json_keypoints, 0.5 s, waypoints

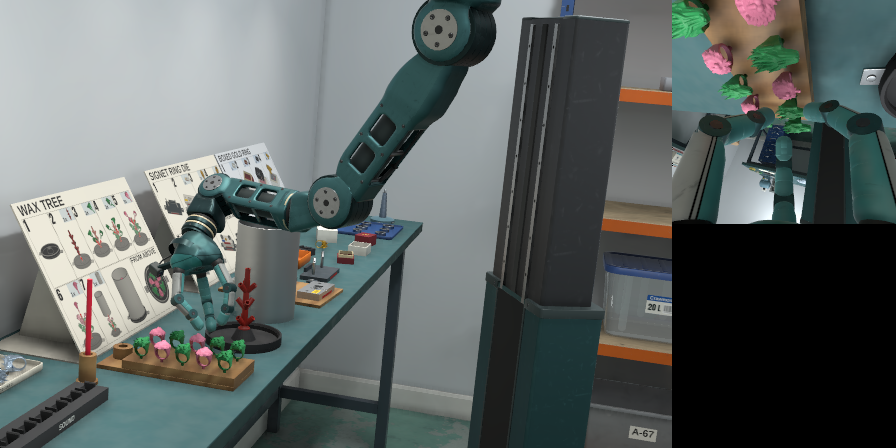R 414 -177 87, -20 46 -86, -92 -39 1, 34, tips 0 -20 153, 27 16 153, -21 12 152. Base. Camera 567 1388 570, -22 -96 -19, -97 21 8
{"arm": {"points": [437.6, -232.2, 190.9, 438.5, -166.5, 86.9, 388.7, -187.3, 87.4], "thumb": [0.0, -20.0, 152.7], "index": [27.1, 15.6, 152.6], "middle": [-21.3, 12.3, 152.4]}, "base": [0.0, 0.0, 0.000]}

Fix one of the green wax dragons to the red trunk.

{"arm": {"points": [435.8, -228.2, 184.5, 436.2, -162.8, 80.5, 387.3, -183.1, 81.0], "thumb": [0.0, -18.0, 152.7], "index": [26.7, 15.4, 153.1], "middle": [-21.8, 12.3, 152.5]}}
